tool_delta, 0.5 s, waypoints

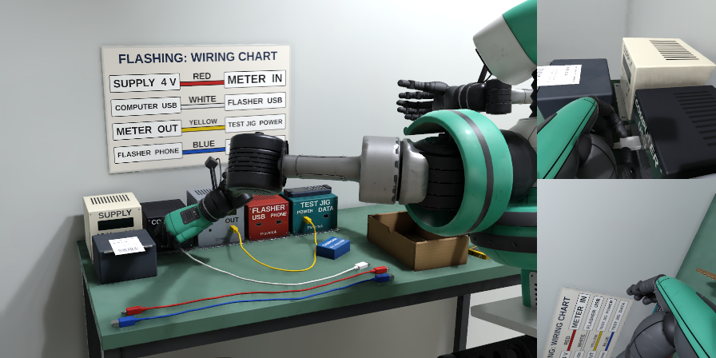R 305 149 1395, -95 -11 28, 22 39 90, 96, tips 15 -12 123, 21 106 124, 4 106 125, -13 107 122, -28 104 102. L -227 492 1364, -31 76 57, 88 0 48, 3, tips 14 -34 106, 18 -60 109, 7 -45 63, -10 -43 56, -22 -42 51. Base. Camera 527, 0 25 97, 100 0 0

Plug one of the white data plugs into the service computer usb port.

R500502500500500500500 L504503502498500500497t506478486i505524483m500500501r500500501l500501501 B500500500
